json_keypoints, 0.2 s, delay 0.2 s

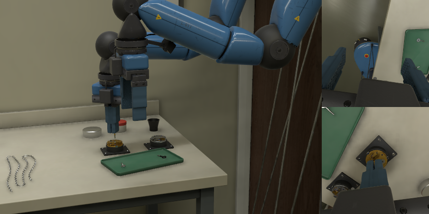R 529 -148 70, 0 0 -100, 82 -57 0, 1. L 538 126 192, 0 0 -100, 0 -100 0, 94. Camera 801 1222 485, -28 -93 -25, -96 29 -1
{"right": {"points": [529.6, -148.5, 190.4, 520.6, -141.9, 70.4, 538.1, -154.1, 70.3]}, "left": {"points": [538.0, 126.3, 312.1, 538.0, 69.3, 192.1, 538.0, 183.3, 192.1]}}

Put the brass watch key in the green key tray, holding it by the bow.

{"right": {"points": [530.3, -148.3, 199.1, 521.7, -142.2, 79.1, 538.1, -153.6, 79.0]}, "left": {"points": [537.9, 126.3, 312.1, 537.9, 69.3, 192.1, 537.9, 183.3, 192.1]}}
